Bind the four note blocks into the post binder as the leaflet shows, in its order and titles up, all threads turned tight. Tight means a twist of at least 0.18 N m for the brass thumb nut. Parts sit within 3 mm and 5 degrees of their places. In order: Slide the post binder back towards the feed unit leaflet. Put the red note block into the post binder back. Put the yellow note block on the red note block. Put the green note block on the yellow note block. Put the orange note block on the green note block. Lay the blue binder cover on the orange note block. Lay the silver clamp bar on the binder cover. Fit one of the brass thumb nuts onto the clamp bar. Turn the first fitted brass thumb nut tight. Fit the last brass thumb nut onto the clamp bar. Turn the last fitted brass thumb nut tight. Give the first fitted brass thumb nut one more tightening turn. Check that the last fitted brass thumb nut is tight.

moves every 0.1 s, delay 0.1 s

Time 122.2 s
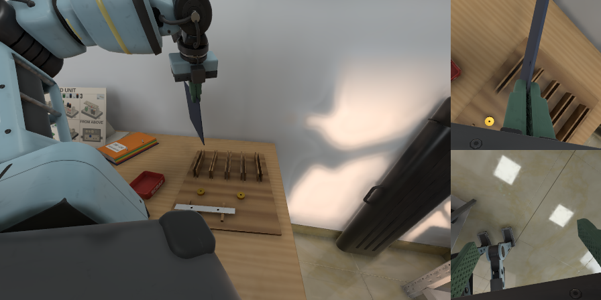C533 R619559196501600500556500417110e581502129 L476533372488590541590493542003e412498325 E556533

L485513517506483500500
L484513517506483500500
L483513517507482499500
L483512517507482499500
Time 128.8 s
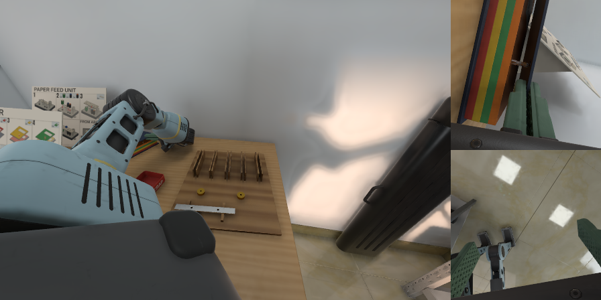C533 R619559196501600500556500417110e581502129 L400589418402510515490400503003e435536352 E556533

L500501500
L499501499
hold
hold
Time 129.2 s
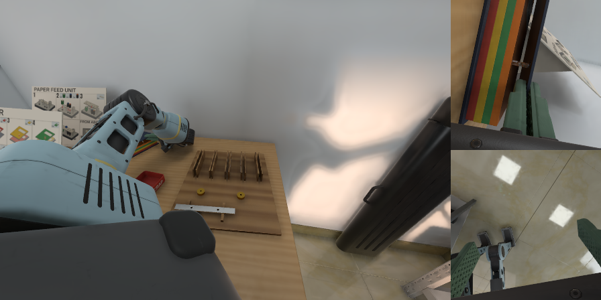C533 R619559196501600500556500417110e581502129 L400589417402510515491400503003e435536352 E556533

L499501500
L500501500
L501501500
hold
L501501501
hold
L500502501
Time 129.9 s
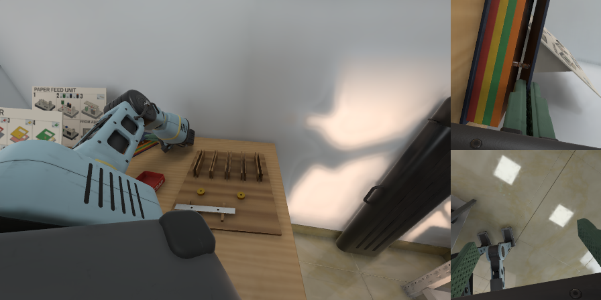C533 R619559196501600500556500417110e581502129 L400590418402509515491400503003e435536352 E556533

L500503501
L500504501
hold
hold
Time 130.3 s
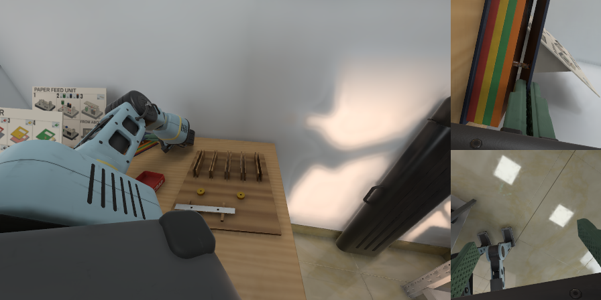C533 R619559196501600500556500417110e581502130 L400590418402508515492400503003e436537352 E556533

L500502501
L500500501
L500499501
L501498501
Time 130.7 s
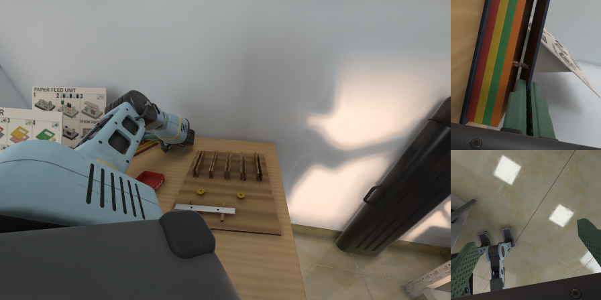C533 R619559196501600500556500417110e581502129 L400589418402510515491400503003e435536352 E556533

L504499500501500498500
L506500501501501497500
L504501501
L502502500
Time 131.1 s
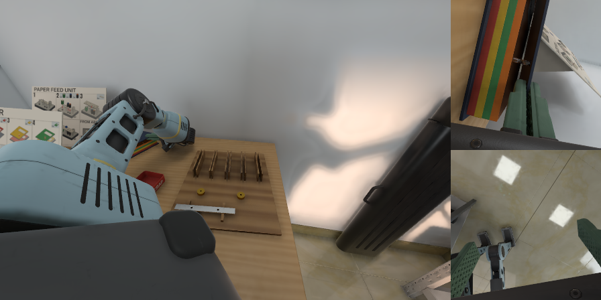C533 R619559196501600500556500417110e581502129 L401589418402512516488401502003e435535352 E556533

L501502500
L501502500
L500502500
L500502500
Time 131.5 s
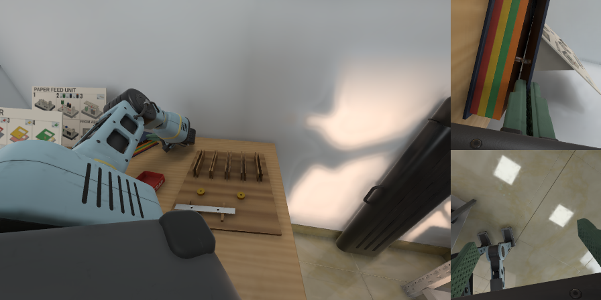C533 R619559196501600500556500417110e581502129 L401590418402512517489401503003e436536352 E556533

hold
L500502500
L500503500501499499500
L500504500501499500500
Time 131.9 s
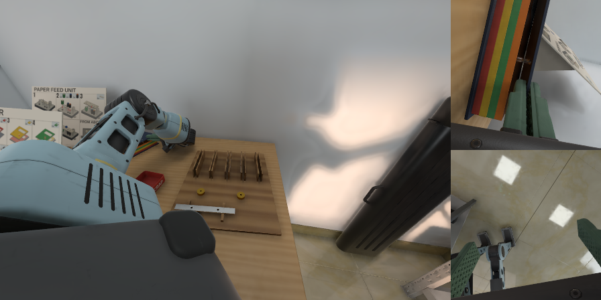C533 R619559196501600500556500417110e581502129 L401590418402511516489401502003e436536352 E556533

hold
hold
hold
L500499500501500498510
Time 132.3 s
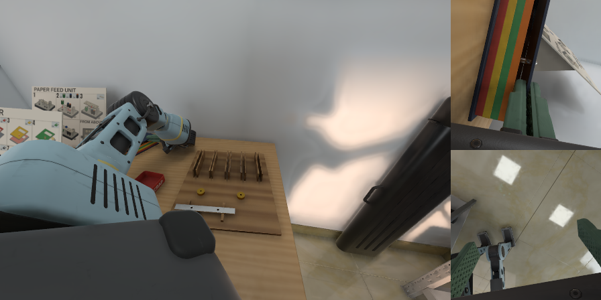C533 R619559196501600500556500417110e581502129 L401591418402510516490401502003e437537352 E556533

L501498499501500498509
L506498496
L513500493
L517499491
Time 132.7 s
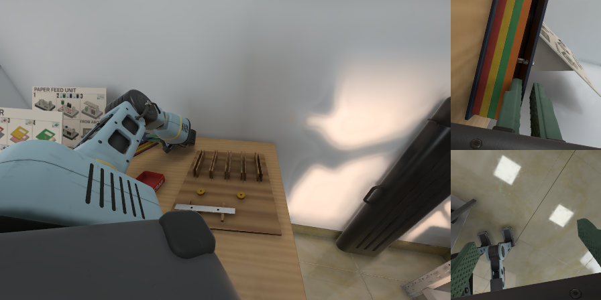C533 R619559196501600500556500417110e581502129 L402590417402511516489401501011e436536352 E556533

L517498490
L516498491
L514499492
L508499495
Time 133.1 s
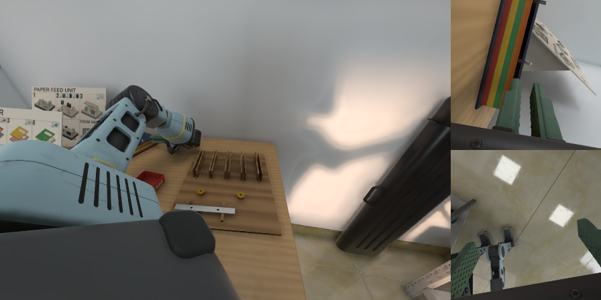C533 R619559196501600500556500417110e581502129 L409590413402512516488401501012e438533352 E556533

hold
hold
hold
L494500504e496503500
L488500507e495504500
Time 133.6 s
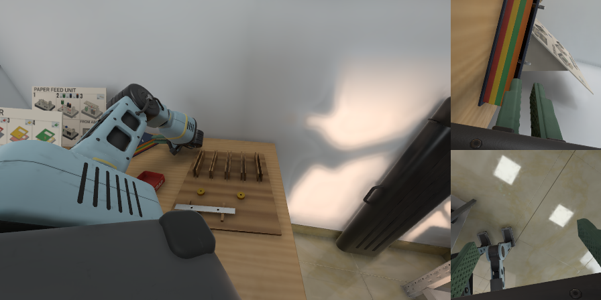C533 R619559196501600500556500417110e581502129 L411590412402512516488401501012e438533352 E556533

L486501507e496505501
L488500507e495504500
L492500505
L496500502
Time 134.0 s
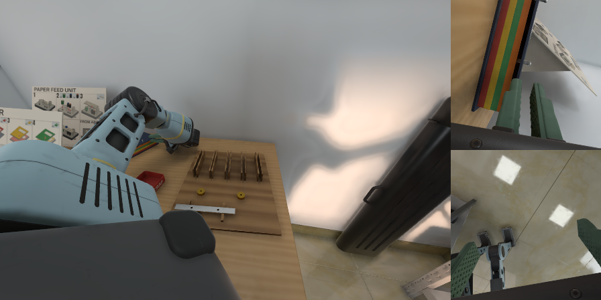C533 R619559196501600500556500417110e581502129 L406590415402512516488401501012e436535352 E556533

L500501500
L503501498
L506501496
L507500496
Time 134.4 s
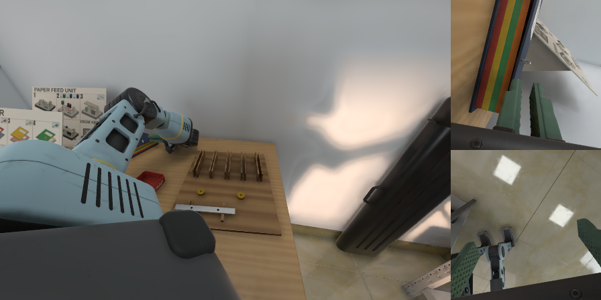C533 R619559196501600500556500417110e581502129 L406590415402511516489401501012e436535352 E556533

hold
hold
hold
R500498500 L500499500
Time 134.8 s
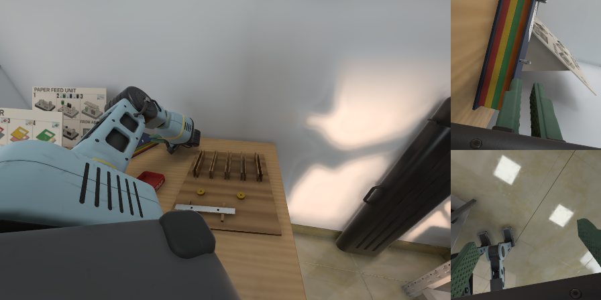C533 R619559196501600500556500417110e581502129 L408590414402512516488401501012e436534352 E556533

R500492500e498493500 L500493500e507490500
R500485500e497485500 L500486499e511481500
R500479500e497479500 L501479500e510475499
R500475500e496477500 L500475500e508473498
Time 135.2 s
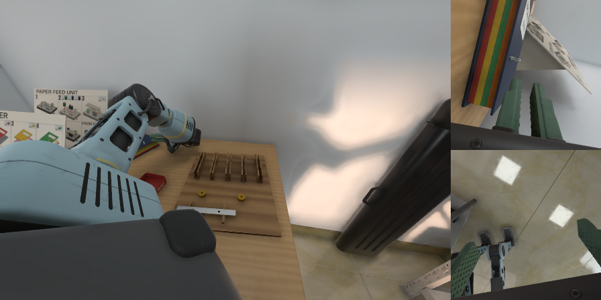C533 R620558197501600500556500417110e581502130 L408589415402512516488401501012e440534352 E556533

R500475500e496477500 L500475500e507474498
R499477500500500500500e497478500 L500477500e506476498
R500477500e497478500 L500478500e506477498
R500479500e497478501 L500479500500499499500e505478498
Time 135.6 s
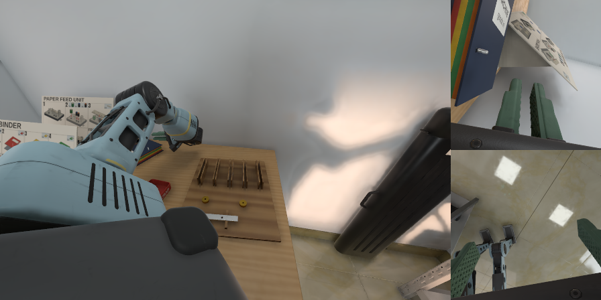C533 R622556198501600501556500417110e582501132 L411588417402512516488401501012e446530353 E556533

R500481500e498479501 L500480500e505480499
R500479500e498479500 L500480500500500500500e505479498
R500479500e498478500 L500479500e505479498
R500481500e498477501 L500480499e507479498
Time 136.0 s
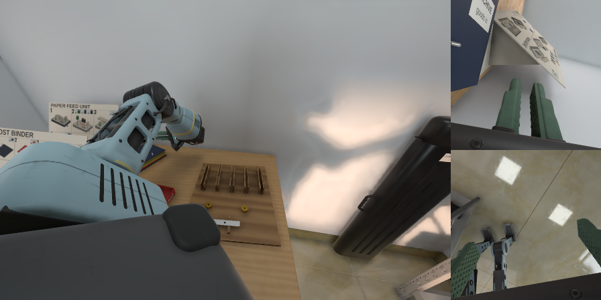C533 R625557200501600500556500417110e583501134 L413588418402512516488401501012e450531354 E556533

R501485500e499478502 L500484500e508483499
R501492500e500484502 L500490500e509490500
R501499500 L500497500499500501500e508498501
hold
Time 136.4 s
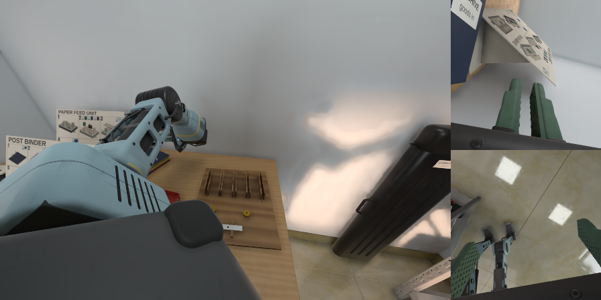C533 R627561201501600500556500417110e585502136 L415591420402512516489401501012e456533355 E556533

L500500500
R499498500500500500500
hold
L502500498499501499536
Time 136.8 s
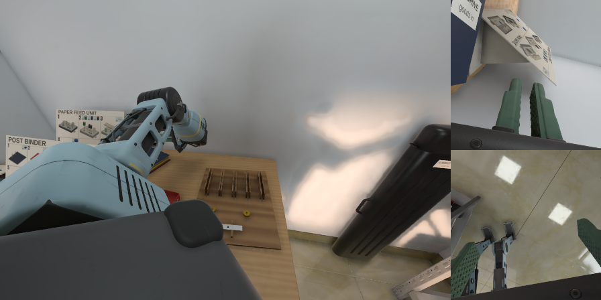C533 R627560201501600500556500417110e585502136 L415591420402511516489401502012e456533355 E556533

L509501490496504497500
R500499500 L516502482493507494500
L521505476491509492500
L523507473489510492500
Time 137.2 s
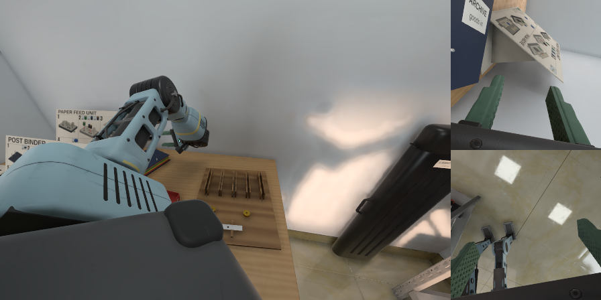C533 R627560201501600500556500417110e585501137 L422592413405521524482403512048e453524352 E556533

L524508472488510491500
L525508472488511491500
L525509472488511491500
L525509471488510491500
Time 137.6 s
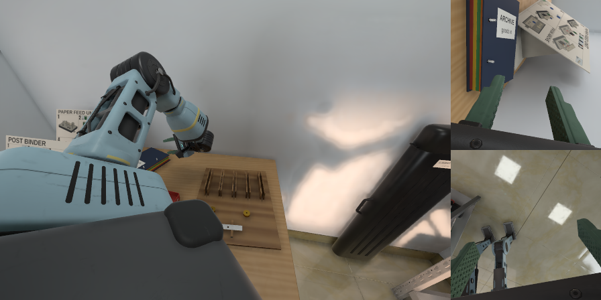C533 R627560201500600500556500417110e585501137 L433596400414538535473410533048e449513348 E556533

L525509471488510491500
L525508472488511491500
L525508472488511491500
L526509471488510491500
